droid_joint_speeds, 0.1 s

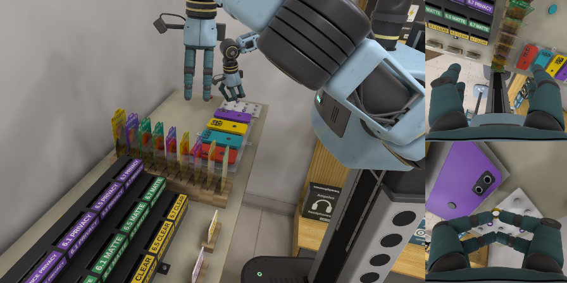R joints 53 105 -74 114 -93 78 -108, 292 -506 63, -15 -8 -99, 49 -87 0, 6, tips 19 -11 109, 19 11 109, -19 5 107, -19 -6 108. L joints 122 18 -94 86 -60 98 -20, 428 20 336, 0 0 -100, 0 -100 0, 112, tips 19 66 131, 19 -66 131, -19 -66 131, -19 66 131. Torso joints 671. Base. Camera 417 627 568, -4 -85 -53, -100 1 7

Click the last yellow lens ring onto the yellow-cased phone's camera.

[0.01, -0.53, 0.19, 0.20, -0.15, 0.32, 0.68, 1.00, 0.000, 0.000, 0.000, 0.000, 0.000, 0.000, 0.000, 0.000, 0.000, 0.000, 0.000, 0.000, 0.00, 0.00, 0.00, 0.01, 0.00, 0.00, 0.00, 0.00, 0.000, 0.000, 0.000, 0.000, 0.000, 0.000, 0.000, 0.000, 0.000, 0.000, 0.000, 0.000, 0.000, 0.000, 0.000, 0.00]
